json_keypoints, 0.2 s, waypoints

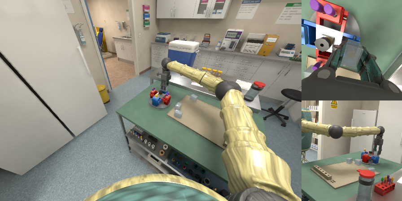R 927 -318 127, -1 -1 -100, 70 -72 0, 39. Base. Head -12 40. Camera 134 -19 653, 75 -15 -64, -20 -98 0
{"arm": {"points": [928.8, -316.3, 246.6, 906.6, -297.0, 126.5, 947.8, -339.1, 126.6]}, "base": [0.0, 0.0, 0.000], "head": [-0.201, 0.694]}

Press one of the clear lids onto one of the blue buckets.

{"arm": {"points": [929.8, -314.6, 244.2, 913.0, -300.7, 124.3, 943.4, -331.7, 124.3]}, "base": [-0.2, 0.0, 0.000], "head": [-0.199, 0.694]}
